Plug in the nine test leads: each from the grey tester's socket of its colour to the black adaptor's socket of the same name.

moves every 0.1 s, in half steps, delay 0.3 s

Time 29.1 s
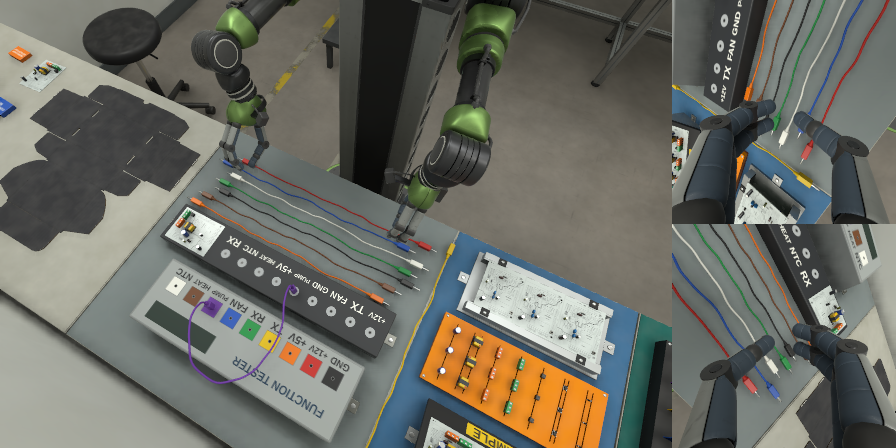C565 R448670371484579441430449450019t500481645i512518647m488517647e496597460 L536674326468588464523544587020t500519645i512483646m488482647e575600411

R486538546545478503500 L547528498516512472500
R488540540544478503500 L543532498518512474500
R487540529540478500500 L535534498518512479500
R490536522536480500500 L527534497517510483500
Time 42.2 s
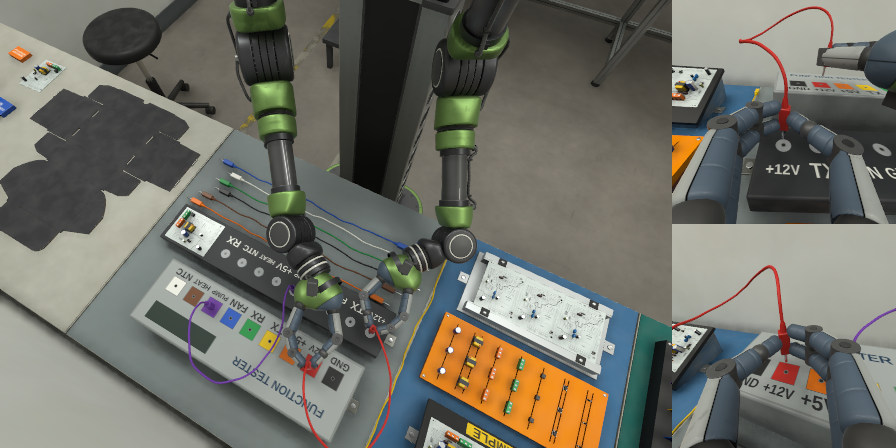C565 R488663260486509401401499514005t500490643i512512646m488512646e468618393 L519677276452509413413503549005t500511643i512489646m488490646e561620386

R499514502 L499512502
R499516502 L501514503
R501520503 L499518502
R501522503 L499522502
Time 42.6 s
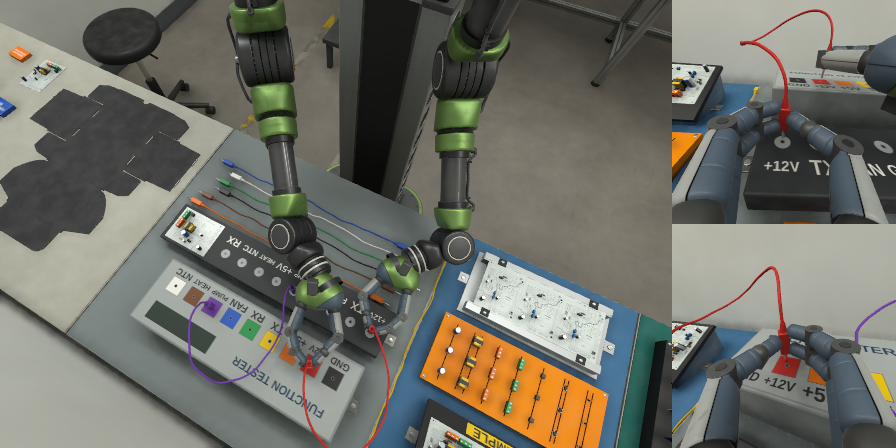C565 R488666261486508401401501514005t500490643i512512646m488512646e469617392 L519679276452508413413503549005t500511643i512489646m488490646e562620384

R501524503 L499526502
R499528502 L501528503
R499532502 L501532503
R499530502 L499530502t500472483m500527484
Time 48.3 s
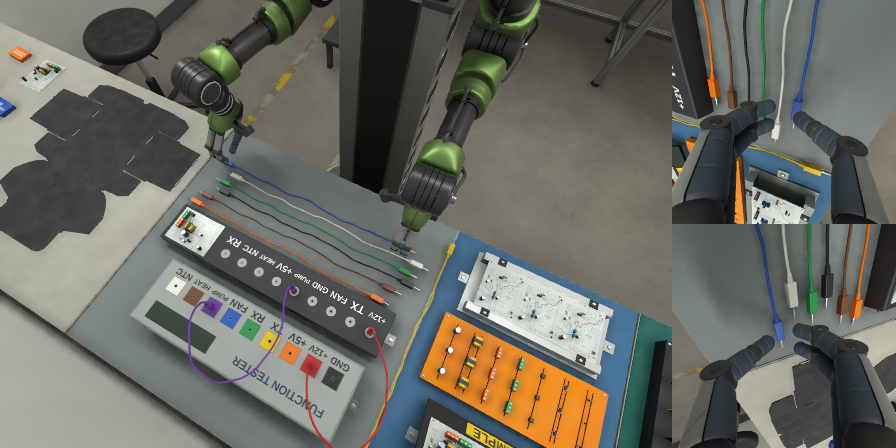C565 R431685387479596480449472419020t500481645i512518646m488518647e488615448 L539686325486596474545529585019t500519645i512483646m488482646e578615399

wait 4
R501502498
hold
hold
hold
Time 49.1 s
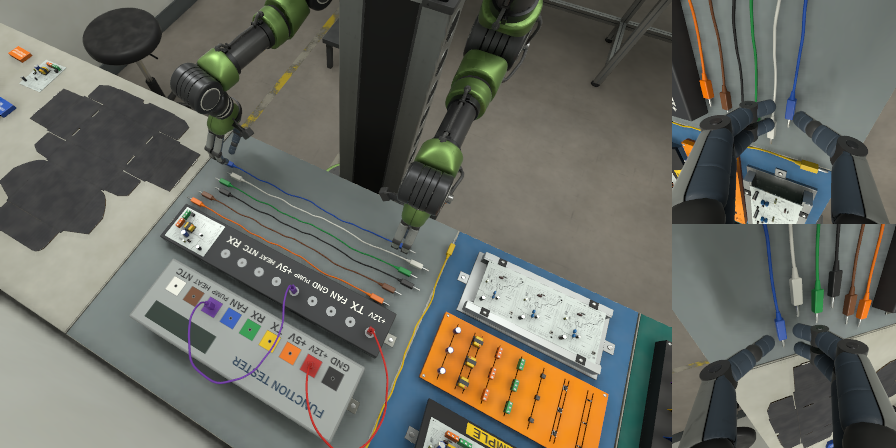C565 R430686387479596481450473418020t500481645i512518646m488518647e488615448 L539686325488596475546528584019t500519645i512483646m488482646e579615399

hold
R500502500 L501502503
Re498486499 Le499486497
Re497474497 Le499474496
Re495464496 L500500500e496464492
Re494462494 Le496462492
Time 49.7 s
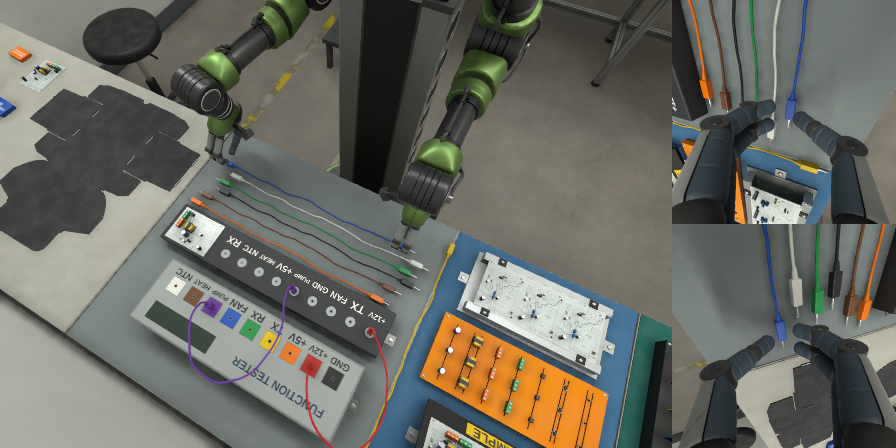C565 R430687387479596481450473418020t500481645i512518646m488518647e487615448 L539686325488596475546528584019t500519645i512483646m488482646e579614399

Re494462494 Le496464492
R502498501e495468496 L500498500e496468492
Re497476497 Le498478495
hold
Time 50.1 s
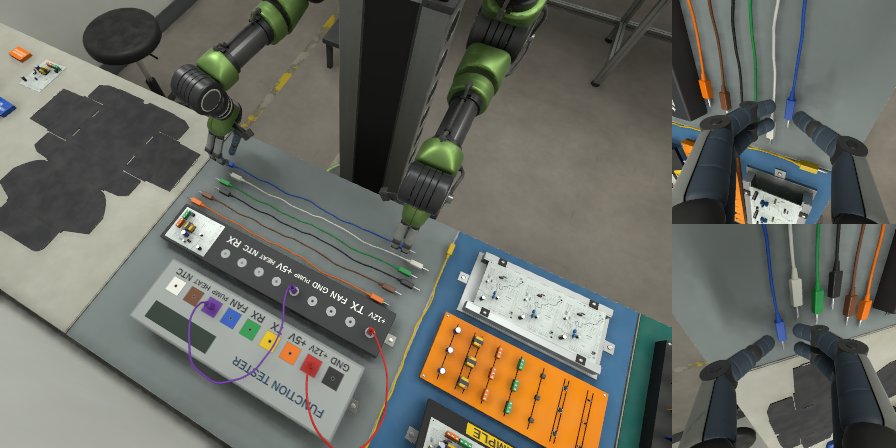C565 R430687387479596481450473418020t500481645i512518646m488518647e487609447 L539686325488596475546528584019t500519645i512483646m488482646e578608398

hold
hold
hold
R498498499506496494500 L502500501508500496500
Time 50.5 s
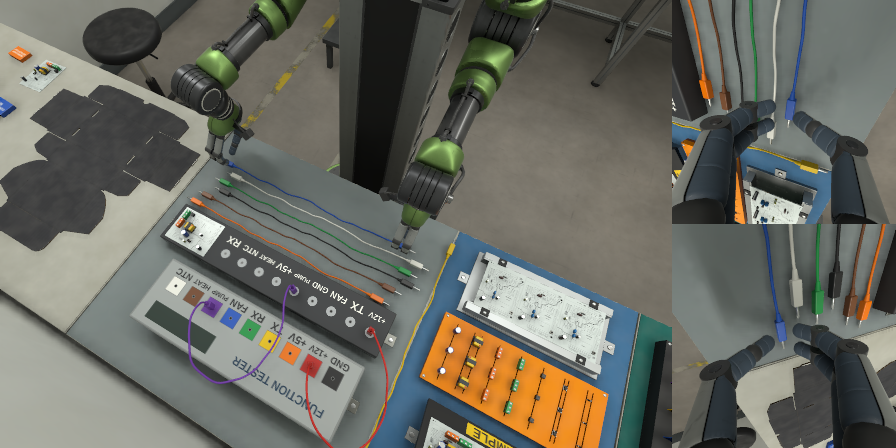C565 R431687387479596481450473418020t500481645i512518646m488518647e486606447 L539686325488596475546528584019t500519645i512483646m488482646e578605398

R497496497514494486500 L503500499516500491500
R495496496517490481500 L503500499521502488500
R496498494516490478500 L501502496522502487500
R497508497512494483500 L501512498
R498518499 L500520500508500494500
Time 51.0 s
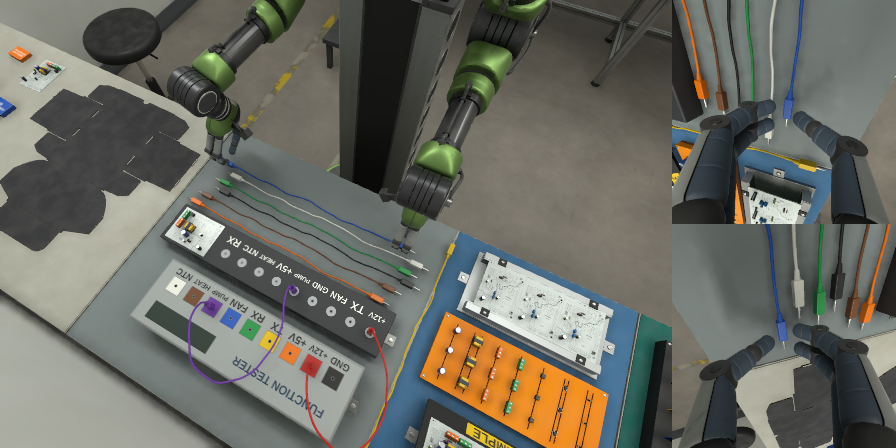C565 R430686387485598486451481415020t500481645i512518646m488518647e484607443 L540686325491598481547521586019t500519645i512483646m488482646e576607394

R500528500 L502530501506500496500
R502532501503500499500 L501532503505500498500
R502528501 L502526501
R503518503 L500516500503500499500
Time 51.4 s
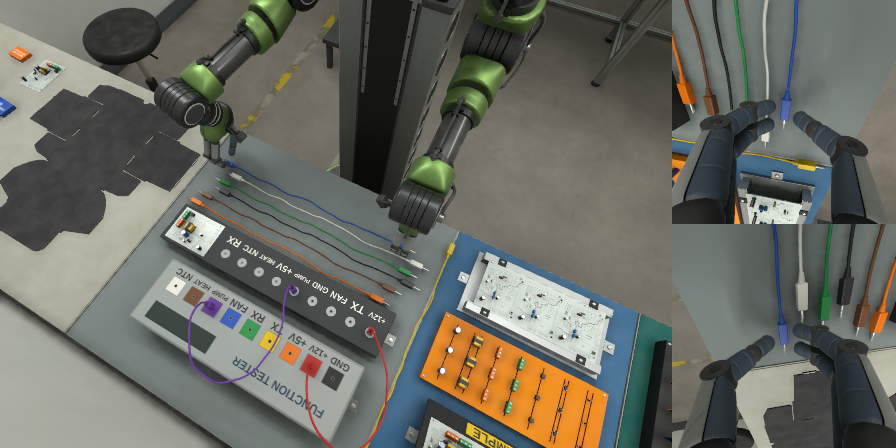C565 R430689386493599491452489413020t500481645i512518646m488518647e480609438 L540689325496599488548512587019t500519645i512483646m488482646e573608390

R506508513 L502508505
R510500520 L506502513
R510490519 L510500519
R507482511499500502500 L510498519
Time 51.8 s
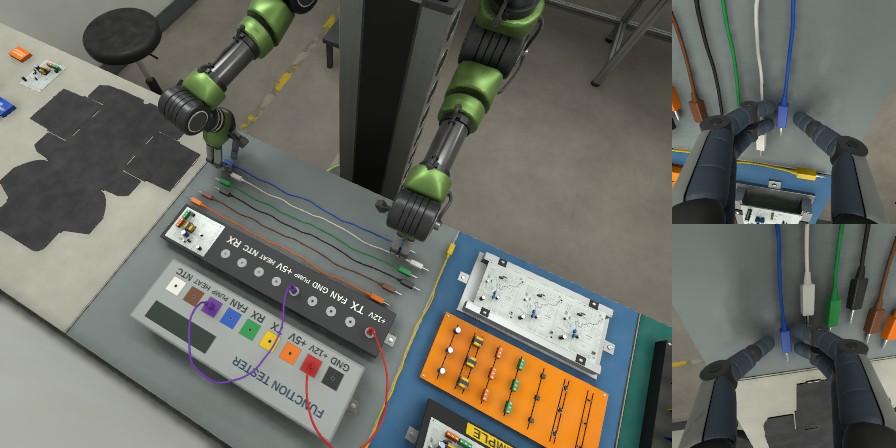C565 R430693387493599492452490413020t500481645i512518646m488518647e480609438 L540693325496599490548510587019t500519645i512483646m488482646e572609388

R501472498501500509500 L508492513
R498468489504500514500 L504482506498500499500
R496474488504502512500 L497472497493500495500
L493468491486498491500
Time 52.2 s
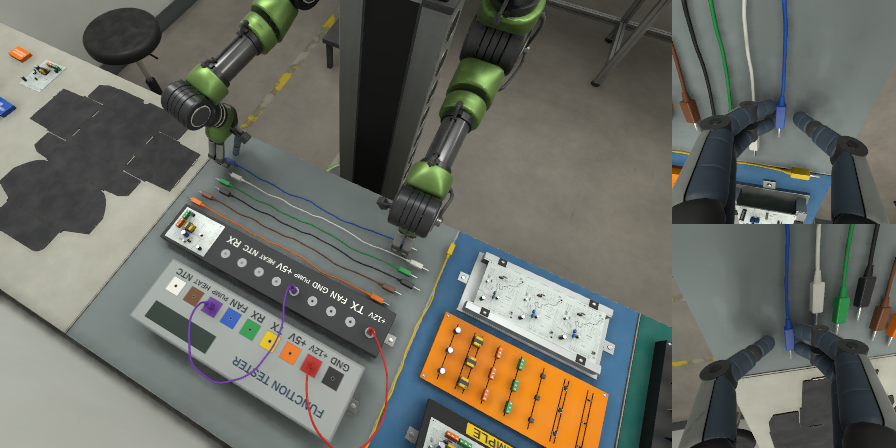C565 R431690389492599492452489413020t500481645i512518646m488518647e481608440 L541692328497599490548510587019t500519645i512482646m488482646e574608390

L493474491
R500498500499500502500 L495486496491498497500
L498494499496500499500
hold
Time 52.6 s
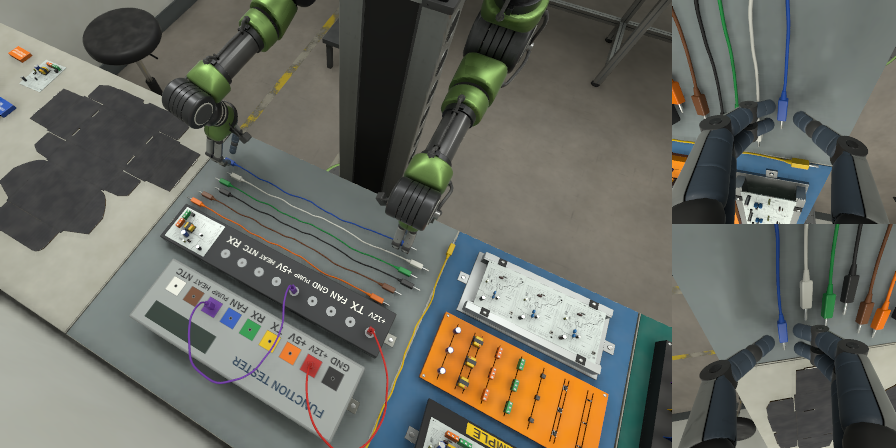C565 R431687387487599494452488413020t500481645i512518646m488518647e481608441 L541688327500599485548513587019t500519645i512482646m488482646e576608391

hold
hold
R500522500503502499500 L501522498503498499500
R501542498503502497500t500503500i500496500m500495500 L501540498508496496500t500496500i500503500m500503500
R501542498t500504500 L501542498i500504500m500504500
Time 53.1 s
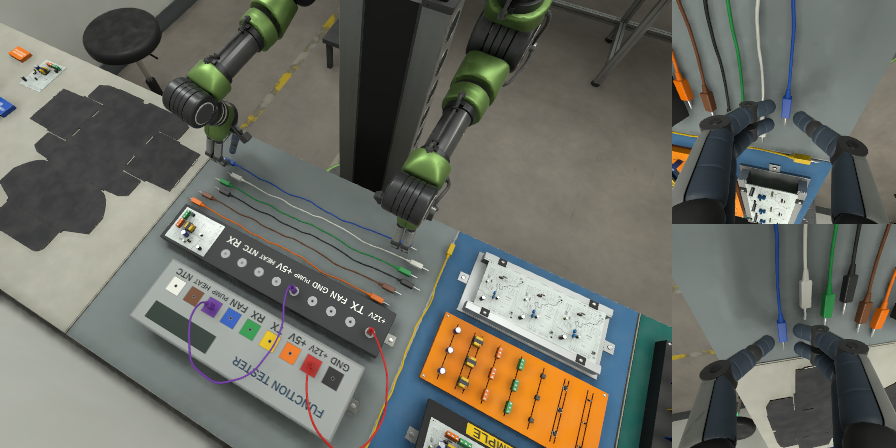C565 R431687387486599494452488413020t500481645i512518646m488518647e481608442 L541687327501599483548514587019t500519645i512482646m488482646e576608391

R501530498t500504500i500495500m500495500 L498530499t500495500
R500518500t500504500i500495500m500494500 L500518500t500495500i500504500m500504500
R500512500t500504500i500495500m500494500 L499512502t500495500i500504500m500504500
R500514500i500495500m500494500 L500514500i500504500m500504500
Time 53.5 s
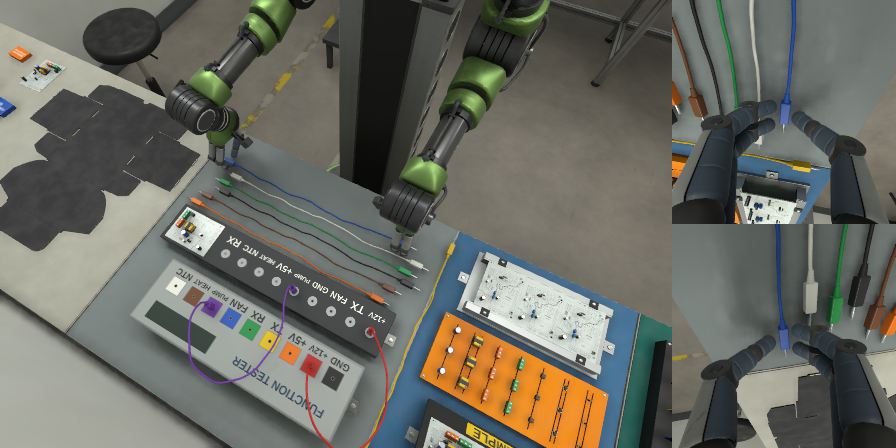C565 R431693387487599495451490413014t500484645i512515646m488515647e479609439 L541693326503599486547511588014t500516645i512485646m488485646e574609388

R499516497t500505498i500495498m500494497 L499516497t500495498i500505498m500505498
R499516497t500518491i500484492m500483491 Lt500483491i500515493m500515493
Rt500529482i500475486m500474485 Lt500472482i500525487m500525487
R499506496t500531480i500473485m500473484 L496506494t500469480i500527486m500527486
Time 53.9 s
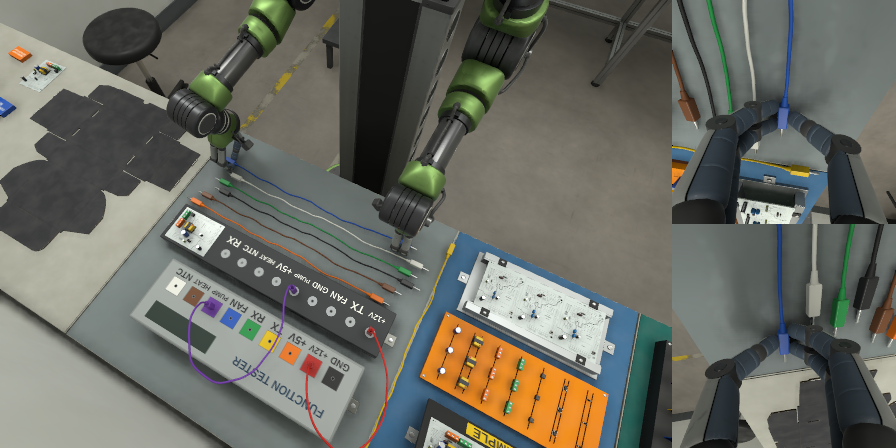C565 R431693387487599495451490413008t500487645i512513647m488512648e479609439 L541693327503599487547510588009t500512645i512486647m488486647e574609387

R499494496t500530481 L495492496t500470481
R501476496 L494476498497498501500
R501460496497500501500 L496460501495498502500
R504452499495500502500t500528484i500475488m500475487 L497452503490500505500
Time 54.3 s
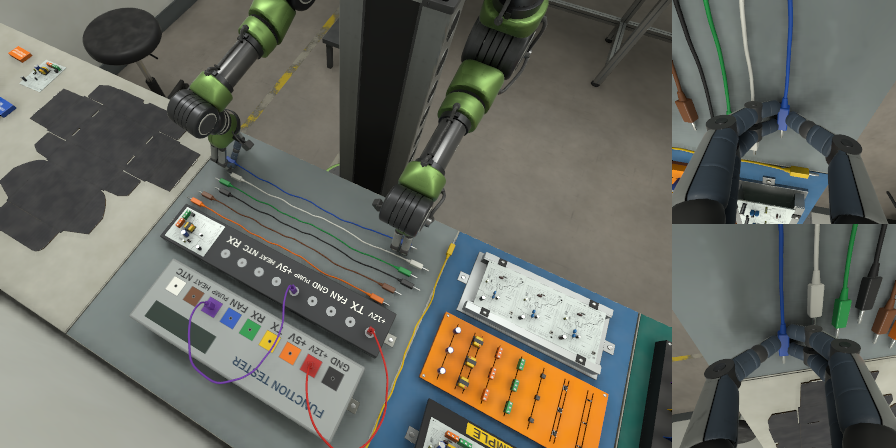C565 R431694387487599495451490413005t500489643i512511646m488510646e479609439 L541694327503599487547510588005t500510643i512488645m488488646e574609388

R506456500492500506500t500523488i500480490m500479489 L498456506490500505500
R506468502t500521490i500481491m500481491 L500470506492500504500
L501484504495500502500
hold
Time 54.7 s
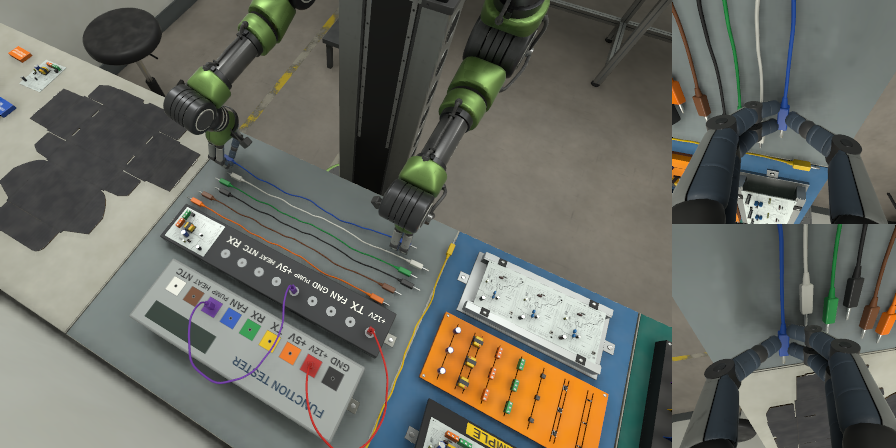C565 R431688386487599494451488413005t500489643i512512646m488510646e481608442 L540688327501599484546514588005t500510643i512488646m488488646e577608391

hold
L499500497
hold
hold
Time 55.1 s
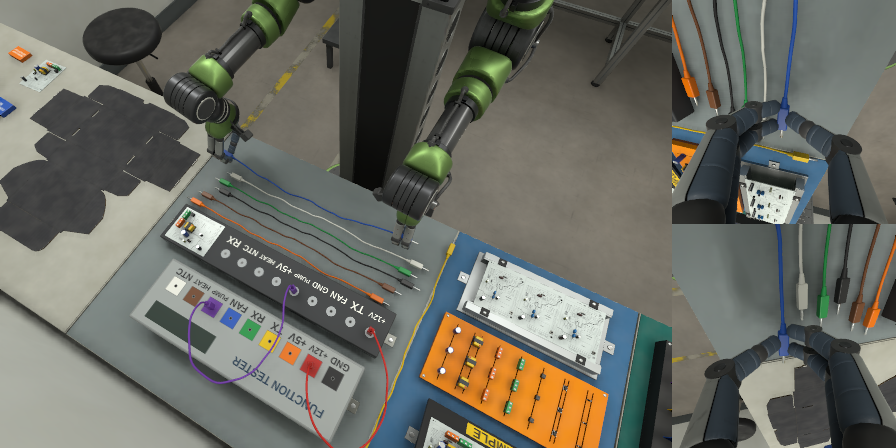C565 R432685386485598491452485414005t500488643i512512646m488510646e481608443 L540685327500598481546517587005t500510643i512488646m488488646e578607392

R505488498494504500500 L496486499498496506500
R510474491487508500500 L492472497496490511500
R516456485479514499500 L487452495493484519500
R521444478471518498500 L483438494491480526500
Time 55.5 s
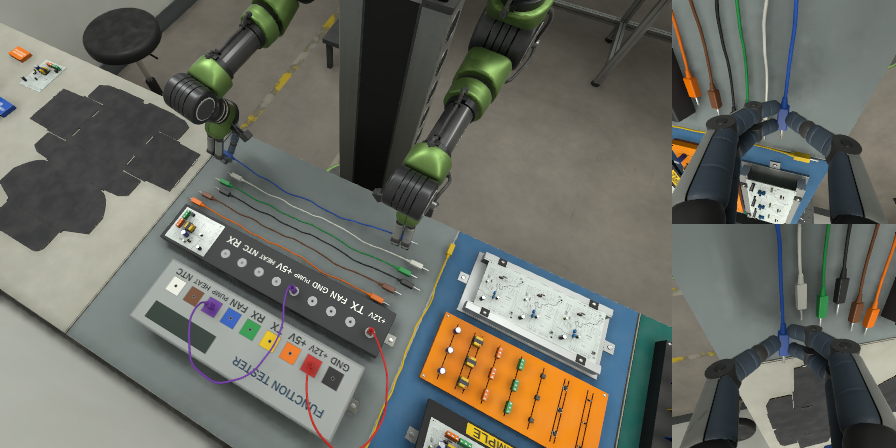C565 R432685386485598491452485414005t500488643i512512646m488510646e482608443 L540685327500598481546517587005t500510643i512488646m488488646e578607392

R526430469465522496500 L477424492489476532500
R528422463462524493500 L471416487487474536500
R531416454461524490500 L466410482487472536500
R531412447460524488500t500524486i500478489m500478489 L462408476488472538500
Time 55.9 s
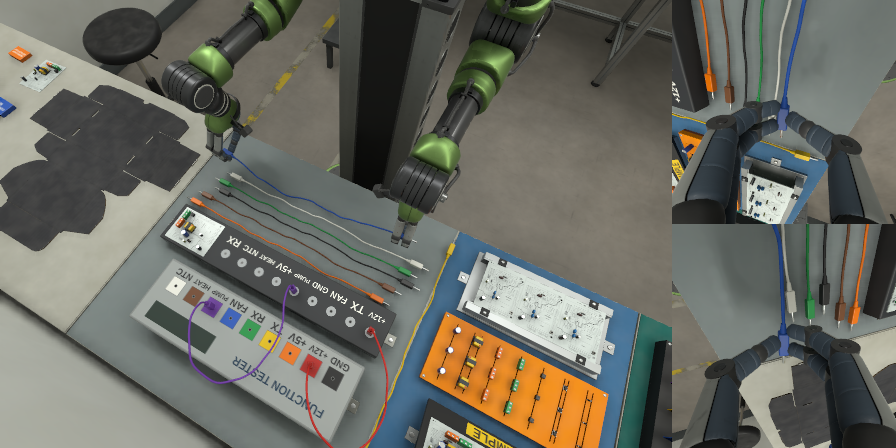C565 R434678383484597481445475420005t500488643i512512646m488510646e486605448 L537677326491597477536525590005t500510643i512488646m488488646e578605398

R532412439459522485500t500527484i500476487m500476487 L458408470490472539500
R532412433460522481500t500530481i500473485m500473485 L454410467494472540500
R531416426459520477500 L454414462497476539500
R527420423460518475500 L453420460497478537500
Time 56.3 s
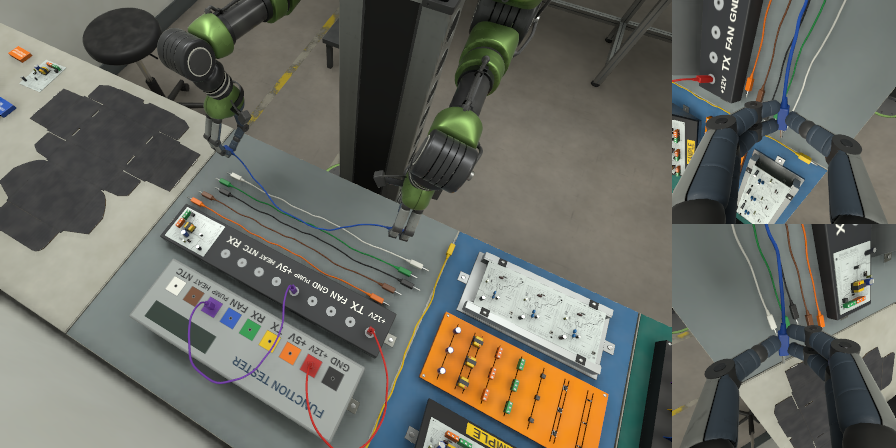C565 R439664375485591462433463436005t500489643i512512646m488510646e490603452 L531663323476591467515537592005t500510643i512488646m488488646e577603403

R524428420459516473500t500529482 L452428455500480536500
R522434421459514473500 L453438454502482537500
R518442419459514473500 L455446452504486536500
R515450421459512473500 L457454453505490534500
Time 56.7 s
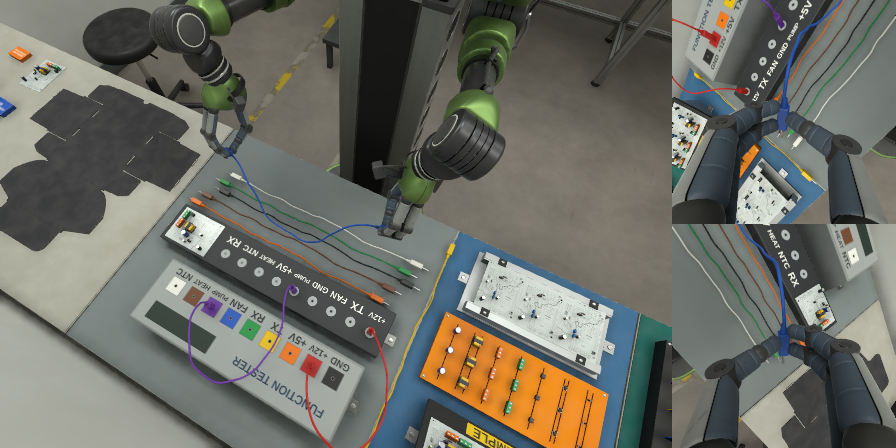C565 R444650363490582444422459453005t500489643i512512646m488510646e490603452 L523648316462584461493539592005t500510643i512488646m488488646e573605402

R512458419459512473500 L461462454505492534500
R509464420459512473500 L465468456504494536500
R508472418459512473500 L469476455505492540500
R509478416458514475500 L472484458504492542500
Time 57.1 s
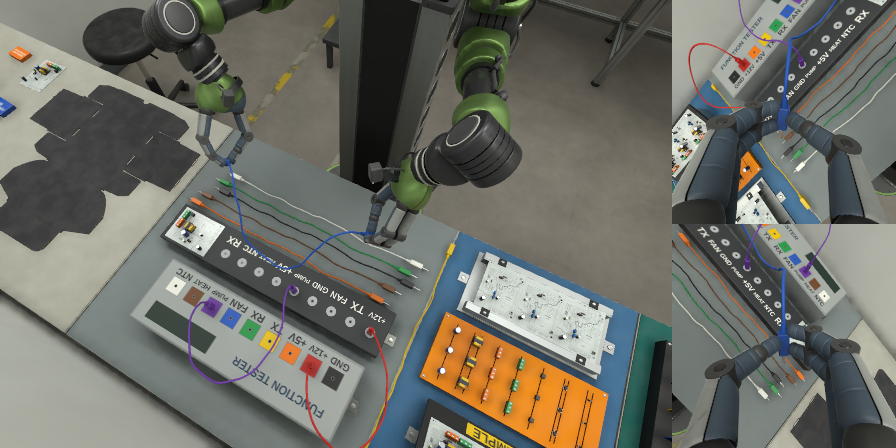C565 R447640349497568427412463469005t500489643i512512646m488510646e489604449 L515639308449576459478534591005t500510643i512488646m488488646e569607396

R507486413459514477500 L475492462501490545500
R505492415461514478500 L477500464498488546500
R504500412463514478500 L479508465496484547500
R502506410462514480500 L480516467496484547500
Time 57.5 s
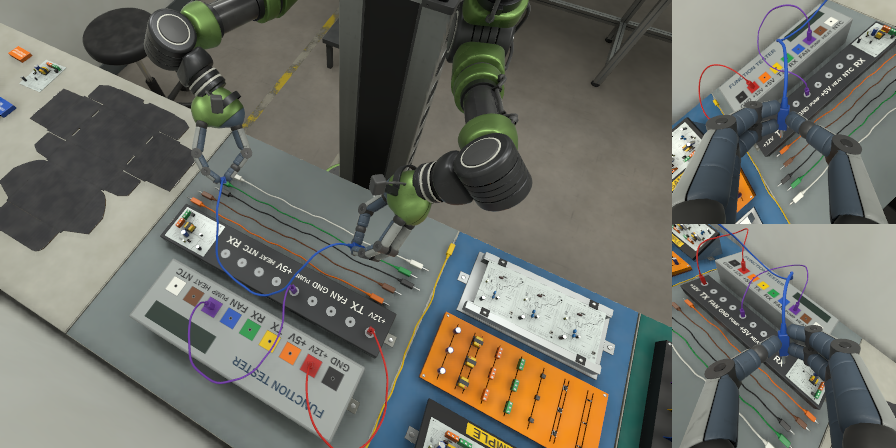C565 R449635334500550413406471483005t500489643i512512646m488510646e485606447 L510635301435564459468526591005t500510643i512488646m488488646e565609392

R503514408466514482500 L481526470494482547500
R502522405467516484500 L480536472492480546500
R502534399469518487500 L480550474491478543500
R501544396472518488500 L481564476492474542500
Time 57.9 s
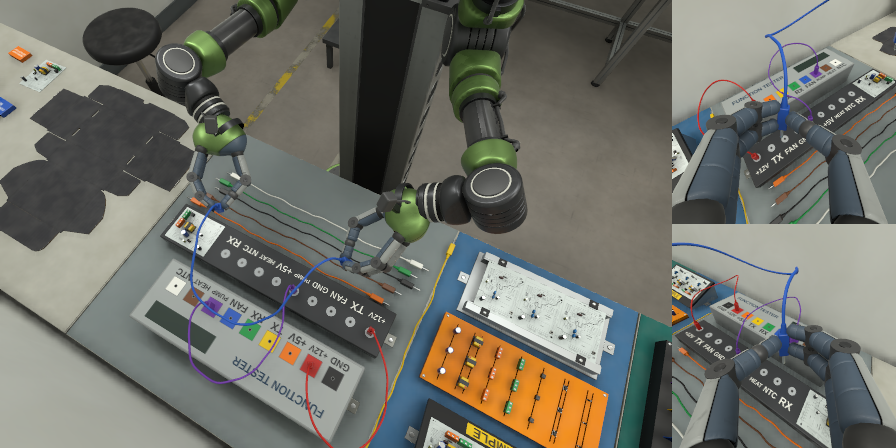C565 R449635319498530405402481496005t500489643i512512646m488510646e479608443 L505636295424545452455517588005t500510643i512488646m488488646e564609392

R501558396476520489500 L482580479491472537500
R499568400481520493500 L483596481490470533500
R500578411487522495500 L486608486491470524500
R500584423492520497500 L488614492492472516500
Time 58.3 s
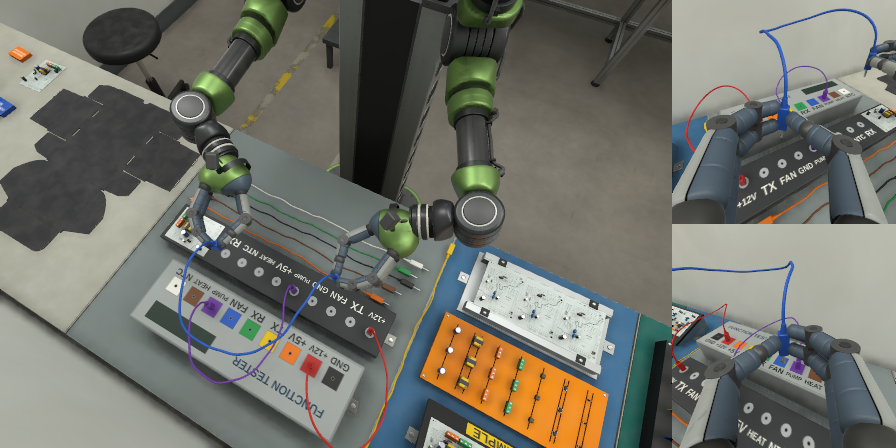C565 R449640302490514402401490509005t500489643i512512646m488510646e470611434 L502644290422523441441507580005t500510643i512488646m488488646e564609391

R502580441498518499500 L492610499495476507500
R502572458502516501500 L495600502497478503500
R500560475504514501500 L498584506500484500500
R500546487 L500564506501488498500
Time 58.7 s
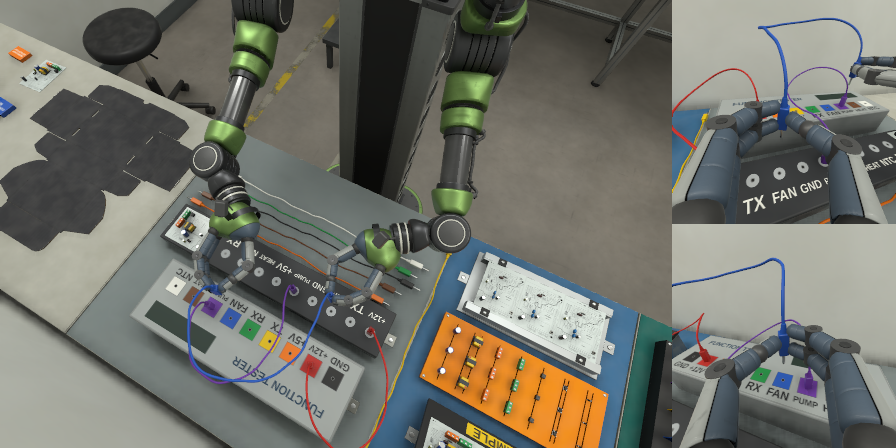C565 R448652287479507403402494521005t500489643i512512646m488510646e464612420 L499661287431509428428502570005t500510643i512488646m488488646e565610385

R500528494502506501500t500524487i500476488m500477488 L501540504501492498500
Rt500520490i500480490m500481490
L501506503501498498500
hold
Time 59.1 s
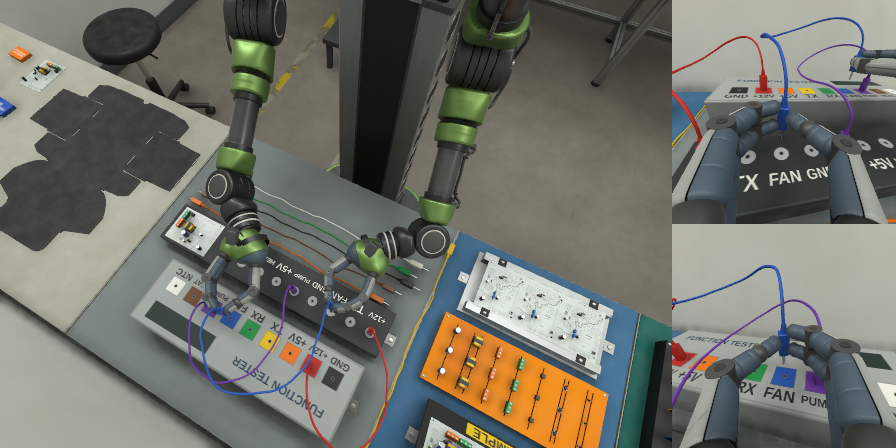C565 R448662283472508404404493528005t500489643i512512646m488510646e463612413 L499675287438508422422502562005t500510643i512488646m488488646e565611380

hold
hold
hold
hold
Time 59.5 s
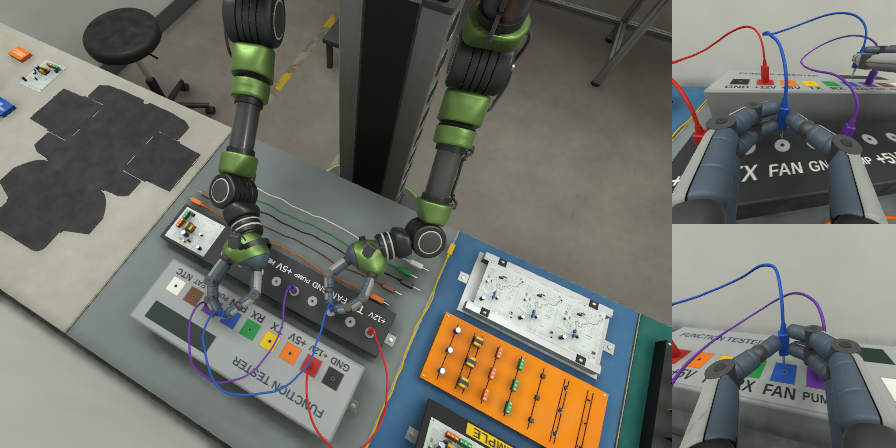C565 R448663282471508405405493529005t500489643i512512646m488510646e463611412 L499677287439509421421502561005t500510643i512488646m488488646e565611380

R501498503
hold
Lt500472482i500527486
R501498503
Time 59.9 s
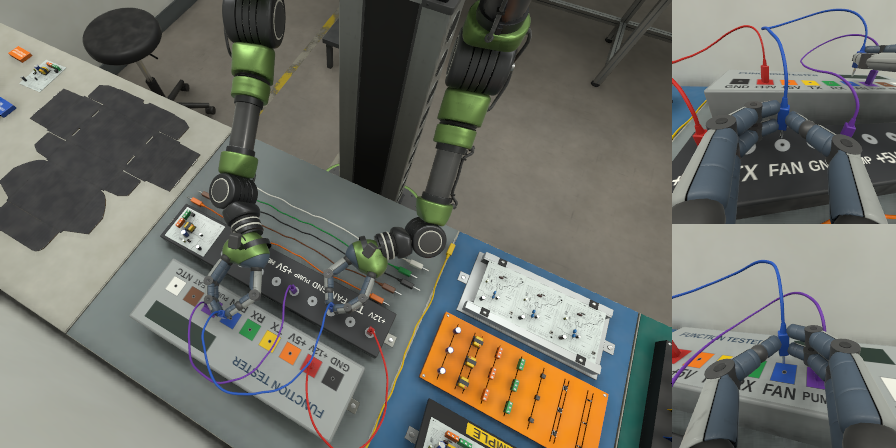C565 R448663282471508405405493529005t500489643i512512646m488510646e463611412 L499677287439509421421502561005t500510643i512488646m488488646e565611380

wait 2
R501504504 L499504502501500503500
R501510504501500498500 L497508503
R501514504 L497512503501500504500
R501516504 L499514504501500503500
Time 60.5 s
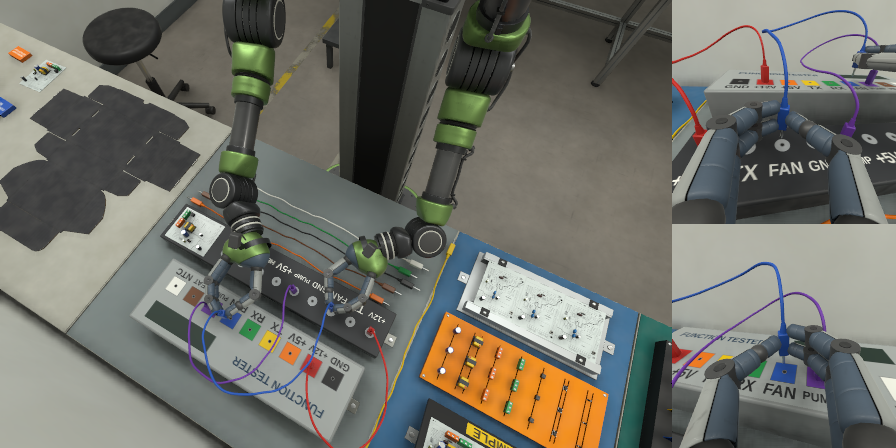C565 R448663283471508405405493529005t500489643i512512646m488510646e463611412 L499677287439509421421502561005t500510643i512488646m488488646e565611379

R501516503 L499514502
R501516503 L501516503
R501518503 L499518502
R499520502 L499522502
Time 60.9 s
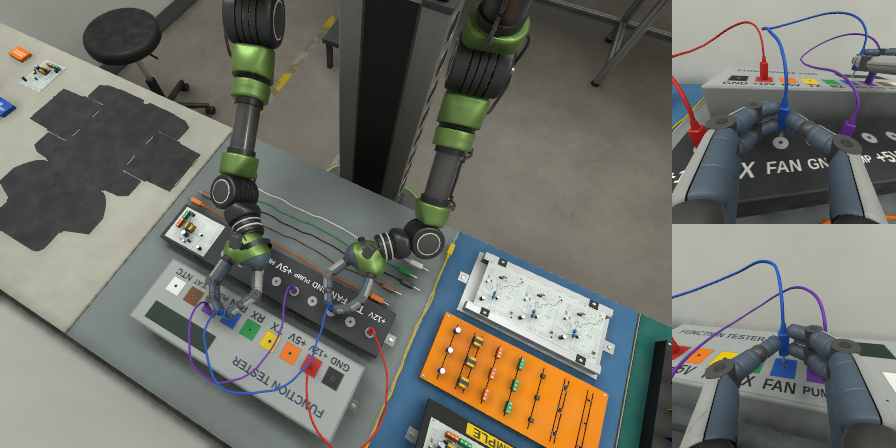C565 R448666283471509405404494529005t500489643i512512646m488510646e463611411 L499679288439508421421500561005t500510643i512488646m488488646e564611377

R499526502 L499526502
R501528503 L501528503
R501532503t500523488i500478489m500478489 L501530503
R501528503t500526485i500475487m500475487 L501528503
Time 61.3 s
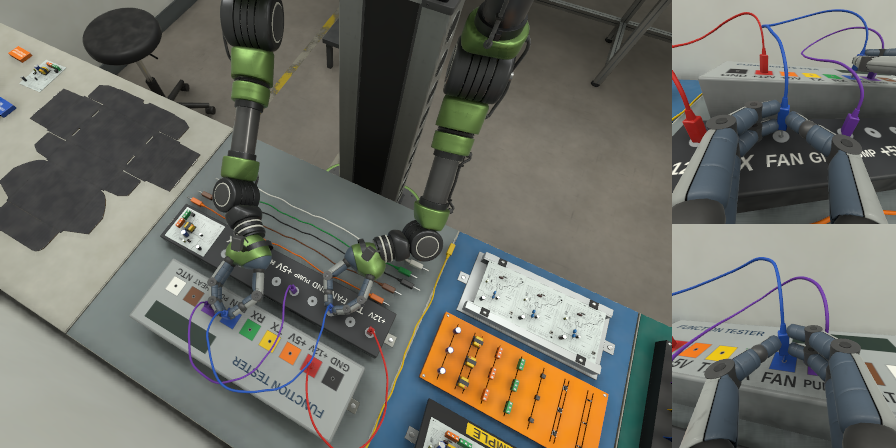C565 R448668283471508405404494529005t500489643i512512646m488510646e462611408 L498682288439508421421500561005t500510643i512488646m488488646e563612373

R501526504t500529482i500473485m500473485 L499526502
hold
hold
hold
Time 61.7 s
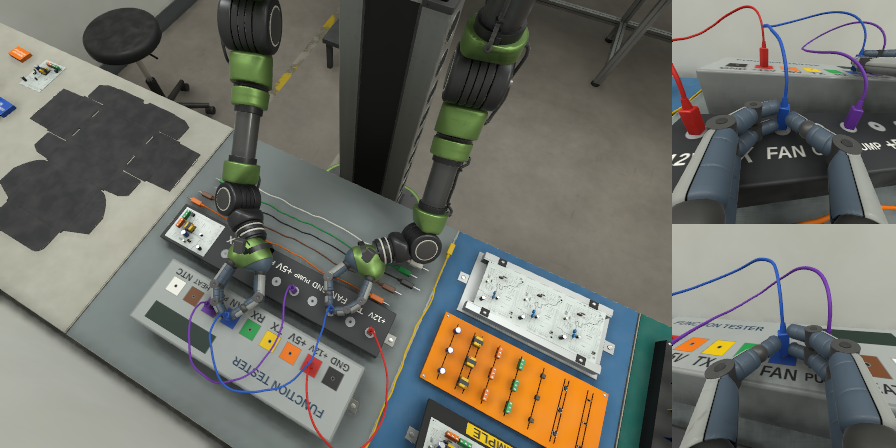C565 R448671283471507405404494529005t500489643i512512646m488511646e461610404 L499685288439507421421501561005t500510642i512488646m488488646e562612369

hold
R501514503t500515493i500485494m500485494 L500516500t500484492i500514494m500514494
R501512503t500500501i500499500m500499500 L502514501t500501500i500501500m500501500
R501510503t500499500i500501500m500501500 L502512501t500501500i500499500m500499500
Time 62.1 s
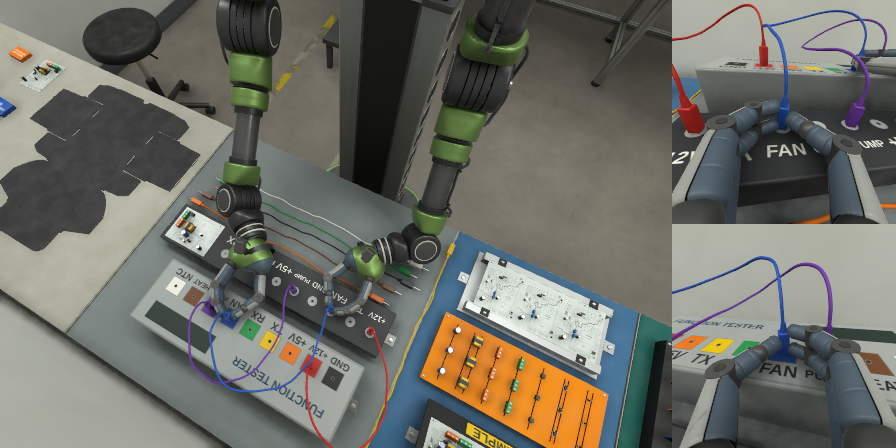C565 R448672283471507405404494529005t500489643i512512646m488511646e461610404 L499685288439507421421502561005t500510642i512488646m488488646e562612369

R501506503t500497500i500502500m500502500 L502508501t500502500i500497500m500497500
R503498503i500502499m500502499 L503502503
R503492510 L507498509
R507490522m500502500 L517494519
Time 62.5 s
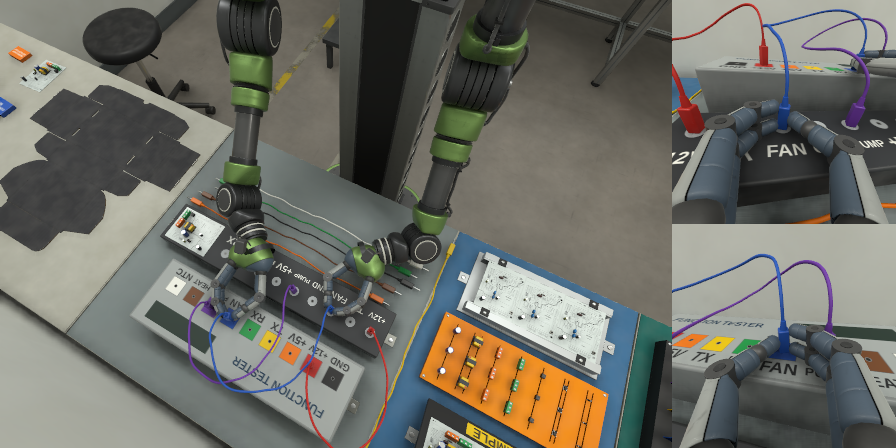C565 R449672283471508405404494529009t500487643i512514647m488512647e461611405 L499685288439507421421501561009t500513643i512486646m488487646e562612370

R513486541t500501500 L527490533m500497501
R523476567m500501500 L545480558
R529468591499498502500t500499501i500502500m500504500 L556470575500502500500
R526466594501492504500t500497502 L554468570497508497500t500502501i500499500m500499500
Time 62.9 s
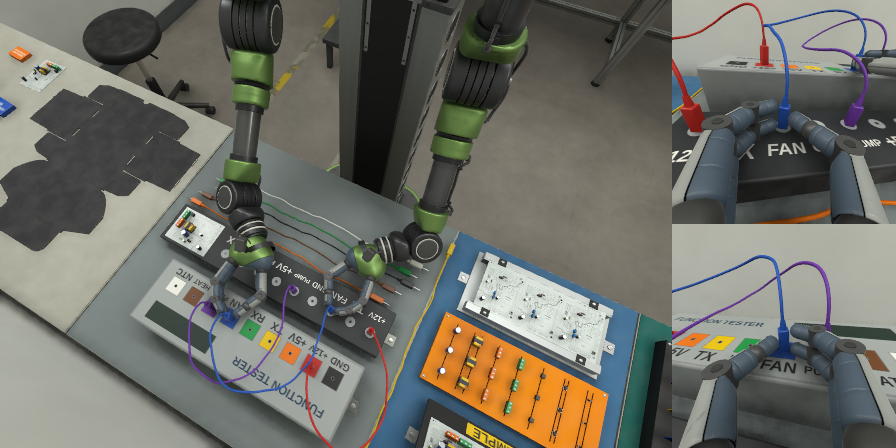C565 R449671285471509405404494529012t500485643i512515646m488514647e463611410 L500684289439509421421501562012t500513643i512484646m488485646e563612374

R519472583503486510500t500496502i500502501 L543472553494514492500t500504502i500498500m500499500
R512478574506482513500 L532480535492520487500t500505502m500499500
R508482568509480516500t500497501 L529484525493524483500m500499500
R506486572515480518500 L532484522494526481500t500503501i500499501
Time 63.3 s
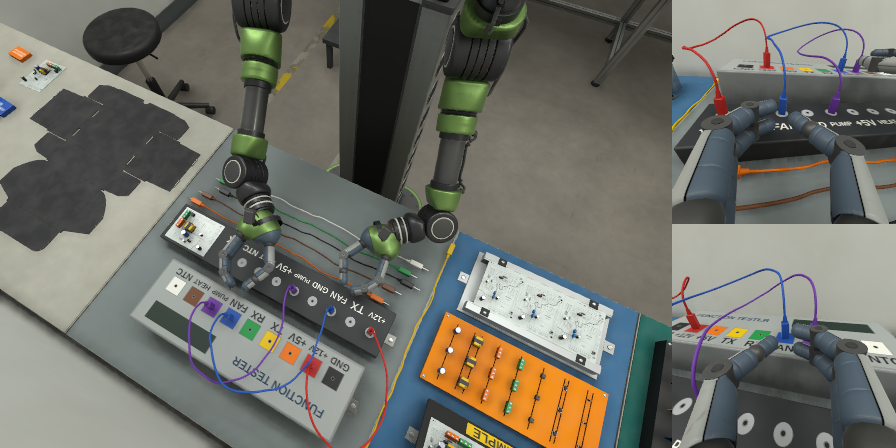C565 R454666300474509404404491525016t500484645i512517646m488518647e466612428 L509679300436509424424502564014t500514644i512484646m488483646e564610388

R503486575517480519500 L534484523495528477500
R501488581520480520500 L537484522496530475500
R498490584524482521500 L539486520497532473500
R493492587528482523500 L543488517498532470500
